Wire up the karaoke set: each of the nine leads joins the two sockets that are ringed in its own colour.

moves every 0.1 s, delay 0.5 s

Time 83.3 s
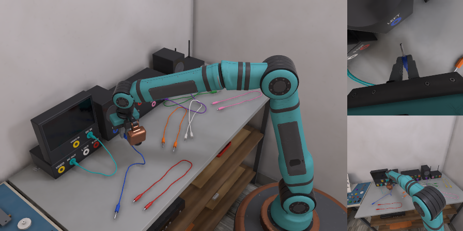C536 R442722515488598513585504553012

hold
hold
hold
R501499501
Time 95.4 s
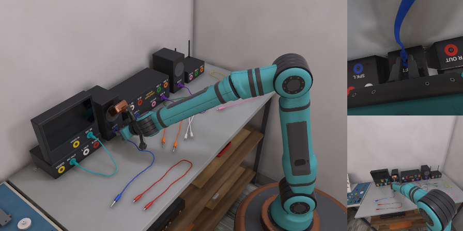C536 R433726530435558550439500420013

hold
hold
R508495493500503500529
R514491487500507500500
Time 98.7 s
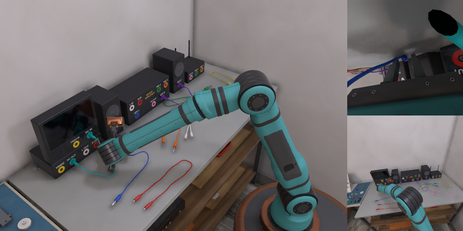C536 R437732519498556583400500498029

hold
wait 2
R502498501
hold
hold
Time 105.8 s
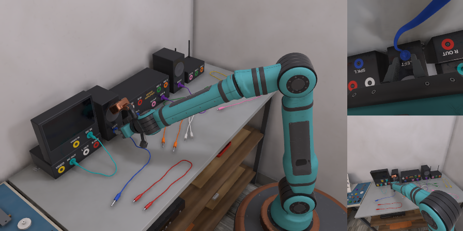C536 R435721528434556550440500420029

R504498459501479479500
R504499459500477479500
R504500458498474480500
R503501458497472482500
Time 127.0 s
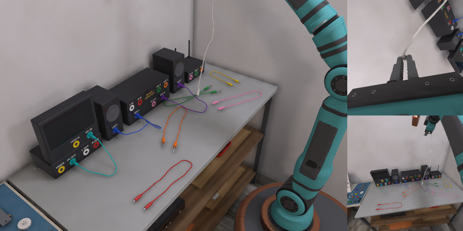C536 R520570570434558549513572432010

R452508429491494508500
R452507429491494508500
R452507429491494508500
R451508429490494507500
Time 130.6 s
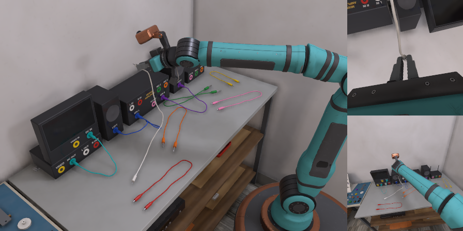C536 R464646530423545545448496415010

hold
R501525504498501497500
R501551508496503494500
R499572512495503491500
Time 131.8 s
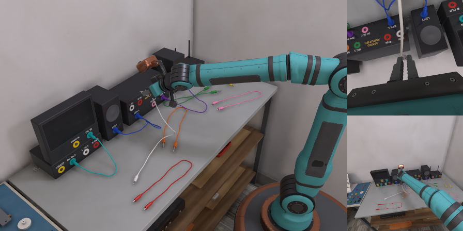C536 R465684541435560547440497420010

hold
hold
R499508501
R498518502
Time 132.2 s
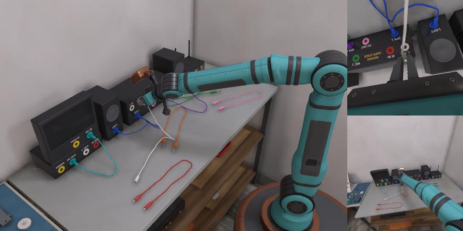C536 R459698546440565547438500421010

R496527504
R495529505
R493524506500499500500
R491518507
R492509507
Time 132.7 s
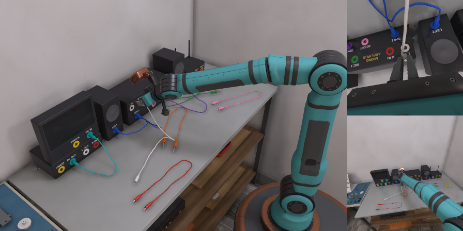C536 R458699547440564547438500421010

R493503506500500500500
R494500506
R494499505
R494499505
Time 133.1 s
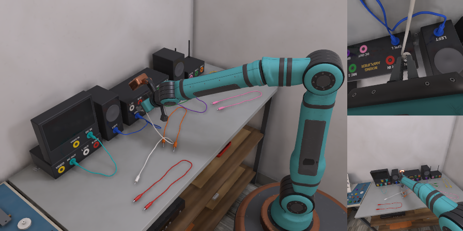C536 R456708549440564547438500421010

R494499505
R494499505
R494499505
R494500505
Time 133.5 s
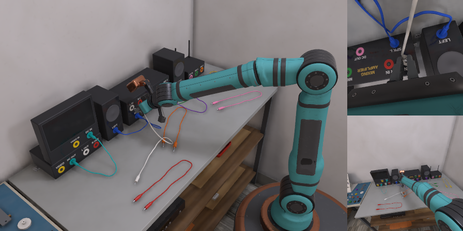C536 R454711551440565547439500421010

R493500505
R492500506
R492500507
hold
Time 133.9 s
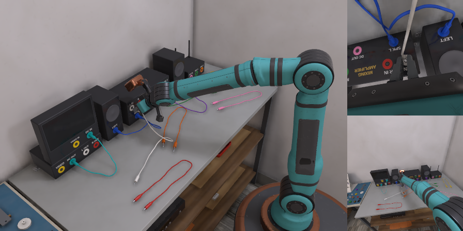C536 R452711552440565547439500421010

hold
hold
R496500503
R499499501
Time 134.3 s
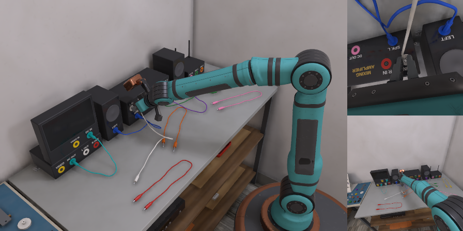C536 R450711553440565547438500421010

R500499500
R501499500
R501498500
hold
R501498500
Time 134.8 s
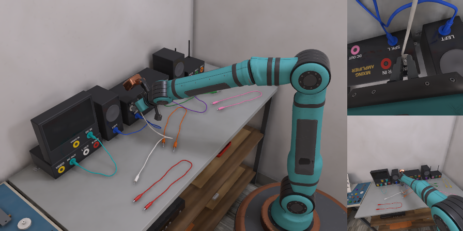C536 R450711553441566546439500421010

hold
hold
R501498500500500501519
hold
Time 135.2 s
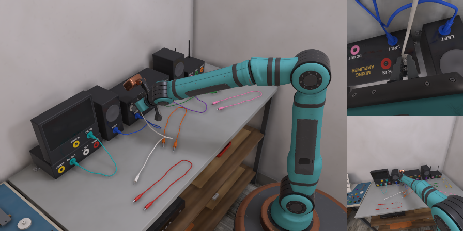C536 R450711553440565547439500421010

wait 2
R504493497
R510481492
R516470479501497498500
R520466461502491495500
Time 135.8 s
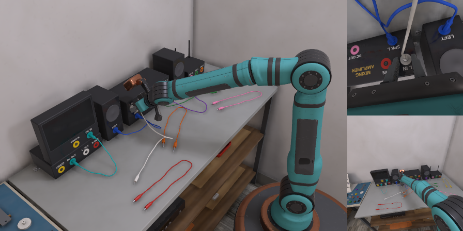C536 R450711553440565546439500421029

R518472448503484489500
R513484444502478484500
R508496446501473480500
R504504448499469479500
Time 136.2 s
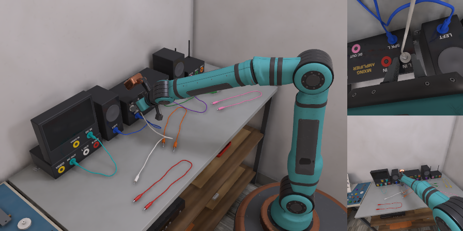C536 R452708552440565547439500421029

R503508449497466480500
R502509450495463482500
R502509451493461485500
R502509452492460488500
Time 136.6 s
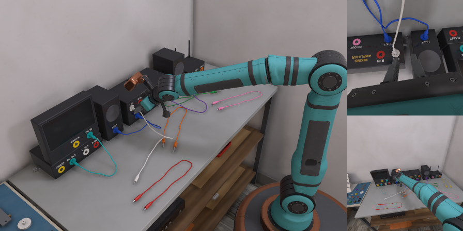C536 R457700536441571538454509412029

R502509453490460492500
R503509455488459495500
R503509456487460499500
R503507457485460503500
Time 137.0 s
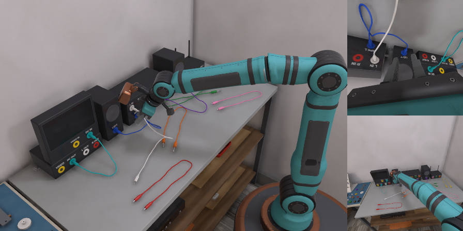C536 R458703520448584515492513401029

R503507458484461507500
R503507460483462511500
R503507460482464514500
R503508460481466517500
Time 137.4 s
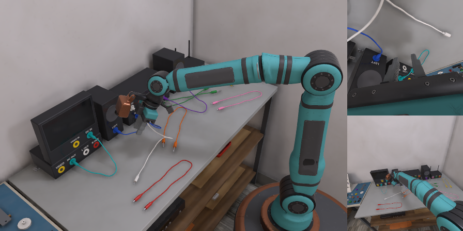C536 R458706505457589485537502407029

R503510458481469517500
R503513455481472517500
R503518458484478513500
R503524466489486508500
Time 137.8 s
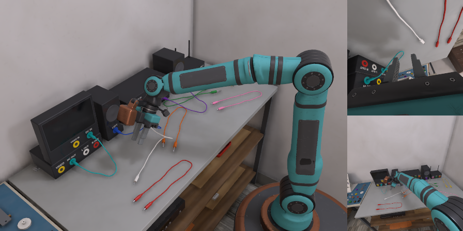C536 R459709491464581453573493432029

R502522478494492503500
R502515488
R502506496
hold
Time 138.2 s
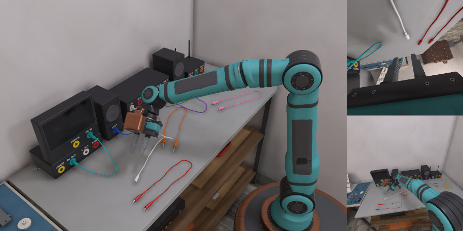C536 R459712477471562427593498462029

hold
hold
R500508498
R499518496
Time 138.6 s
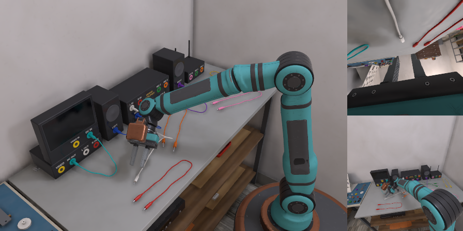C536 R460719469476556420596500472029

R499526495
R499528495
R500524497
R501519499
R501512500
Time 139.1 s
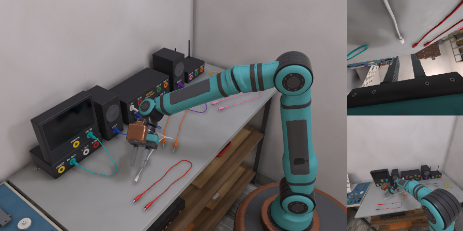C536 R460720469476556420596500472029

hold
hold
hold
hold
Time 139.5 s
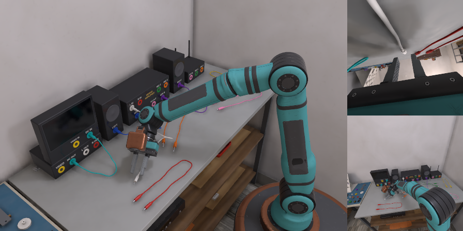C536 R459729468476555420596500472029

R501498500500500500470
hold
hold
hold
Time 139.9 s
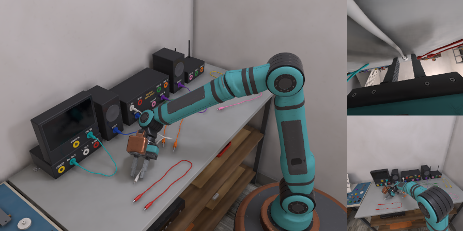C536 R459732468477556420596500472029

hold
hold
hold
R503486505
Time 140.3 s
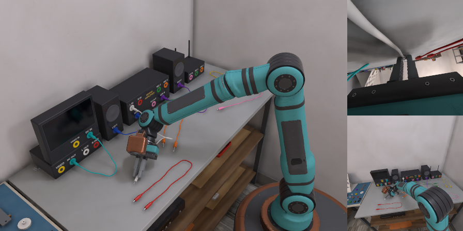C536 R459732468477556420596500472011

R504472510501501500500
R507455514506505497500
R510445515512510492500
R512446509518515487500
R514454501522520482500
R515467490523523481500
R516478482523525482500
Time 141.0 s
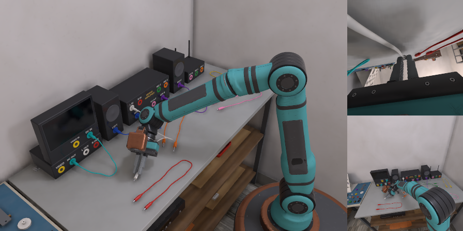C536 R459727469476556421596500471010

R513489475523526484500
R505495475522528487500
R490499483521530492500
R478500495519533497500
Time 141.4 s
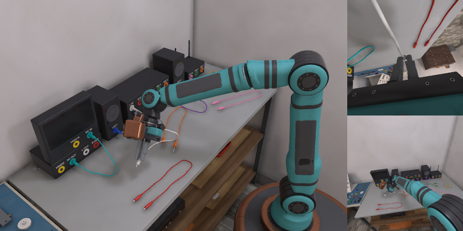C536 R463711472475574438589492455010

R470499506518535501500
R467499513516536505500
R467499516515537509500
R467498518513536513500
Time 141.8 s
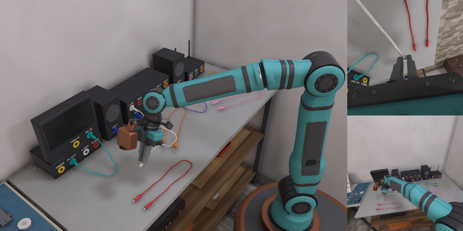C536 R466708464476591467570492429010

R467498519511535516500
R467498519509534519500
R468498519507532522500
R468498519505530524500
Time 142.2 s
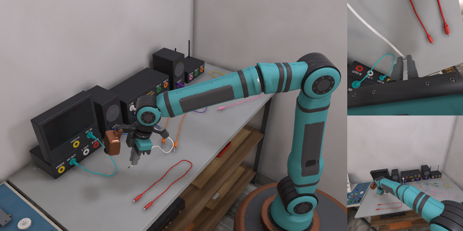C536 R457709466469595496537509408010

R469499519503527526500
R468500520501525527500
R467501521499522528500
R465503522497520528500
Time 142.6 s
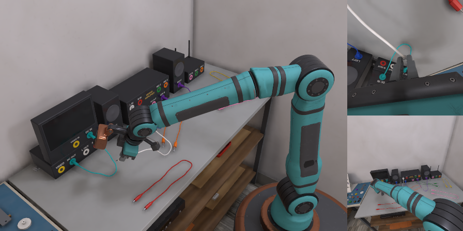C536 R445708472457587523496523403010

R462506525496517525500
R460509526496513520500
R464513525497509513500
R471513521
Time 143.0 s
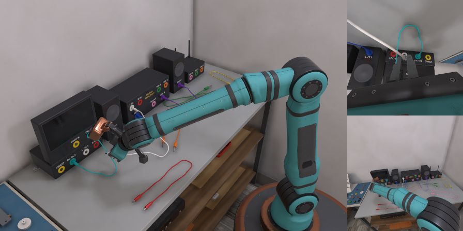C536 R435708478444572541460520410010

R483509514
hold
hold
hold
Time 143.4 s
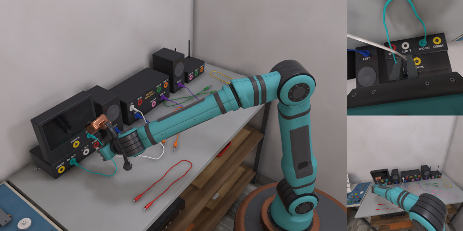C536 R422711486435558549441503419010

hold
hold
hold
hold
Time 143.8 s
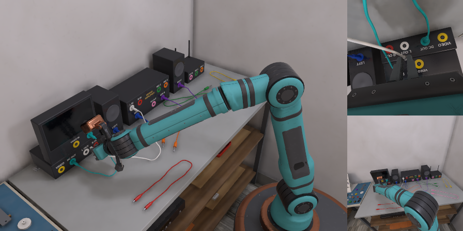C536 R416714490434556551439500421010

R501498501
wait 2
R500507501
R499517502
R497526504
R495528505
R493523507
R491516508
R492508507
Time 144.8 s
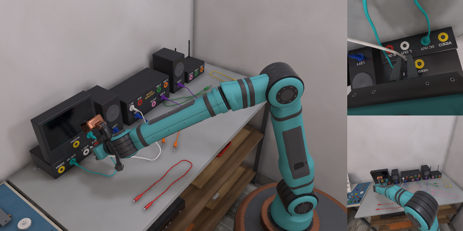C536 R416715490434556551439500421010

R493503506
R494499505
R494498506
R494499506
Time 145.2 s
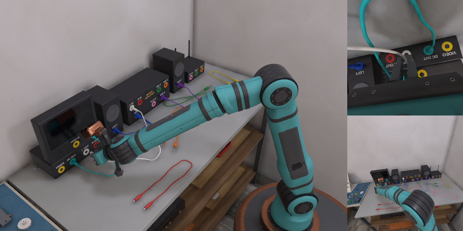C536 R414723492434556551439500421010

R494499506
R495499505
R495499505
R494499506500500501500
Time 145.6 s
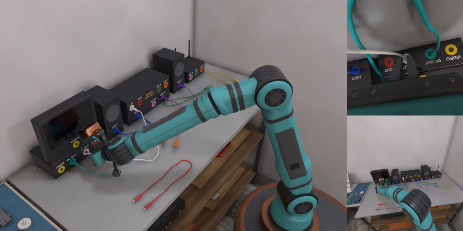C536 R411726494434556551439500421010

R494499506
R493499507
R492500507
hold
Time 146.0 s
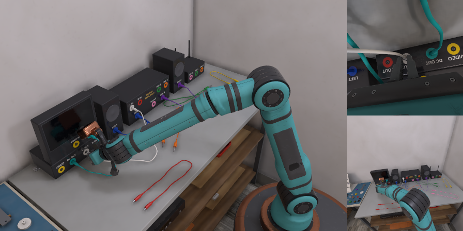C536 R409726495434556551439500421010

hold
hold
R497499503
R500498501
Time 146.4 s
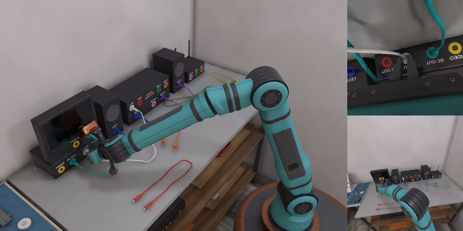C536 R407726497434556550439500421010

R502498500
R503498500
hold
hold
R502497501500501500519
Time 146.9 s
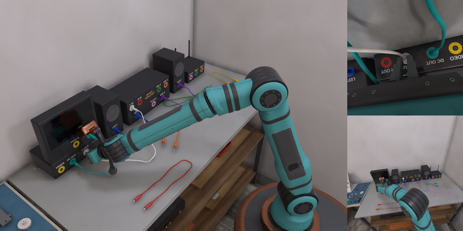C536 R407726497435557550439500421010

hold
hold
hold
R503498498
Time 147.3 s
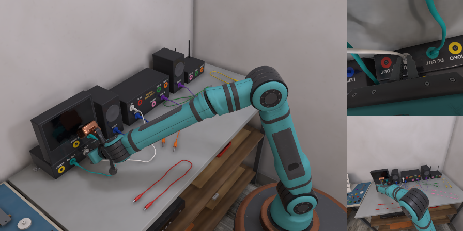C536 R407726497434556550439499421010

R512491492
R523482484
R537469476500498502500
R547458472500497503500
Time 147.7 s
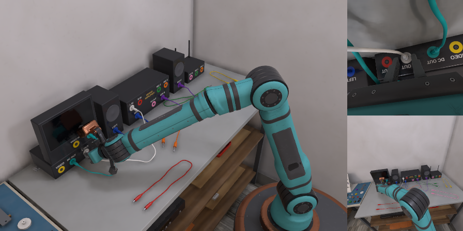C536 R408726497434556550439499421029

R553450472499497505500
R555444475498498506500
R555440479497499507500
R554438482497500507500
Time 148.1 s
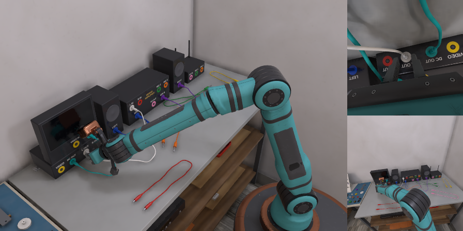C536 R410724494434556551439499421029

R553437484496501508500
R553436485495502508500
R553435486494502509500
R553435486493502509500
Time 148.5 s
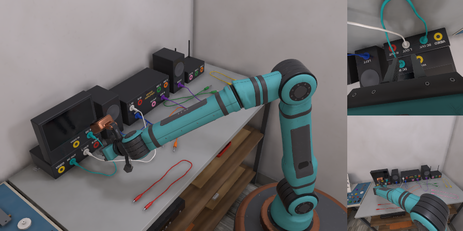C536 R426709485430553548441496419029

R553435487493502509500
R554436487492502509500
R556437491492503509500
R558442499492504509500
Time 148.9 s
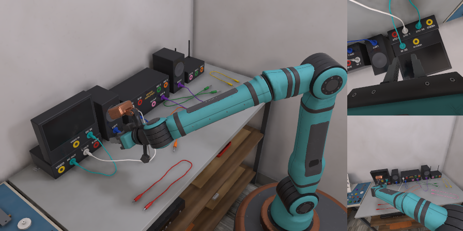C536 R443689480426548547441488420029

R558456518493507507500
R556474539493511504500
R549495557494515500500
R541512568494518497500
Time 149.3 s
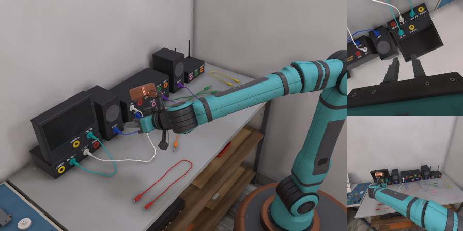C536 R460668475422544545441475423029

R534524573495521495500
R531530575495522493500
R530532576495523493500
R530532576495524492500
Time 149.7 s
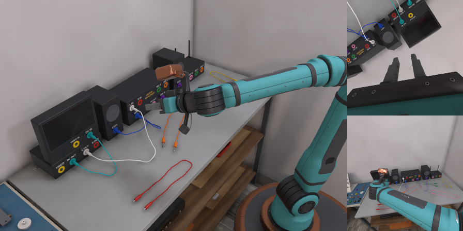C536 R479653478422541547439464429029

R530532576495525492500
R529532576495525492500
R529533576495525492500
R529533576494526492500
